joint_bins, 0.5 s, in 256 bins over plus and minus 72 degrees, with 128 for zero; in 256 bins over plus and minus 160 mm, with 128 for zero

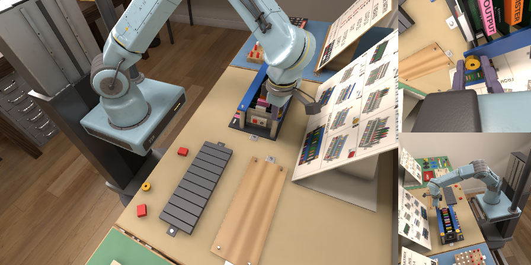R joints -44 44 -55 100 23 69 148, 573 72 112, 1 -1 -100, 24 97 -1, 27. Torso joints 460. Base. Camera 632 -383 567, -37 53 -76, 88 46 -11

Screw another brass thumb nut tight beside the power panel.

140 121 149 124 114 120 76 110 128 128 128 128
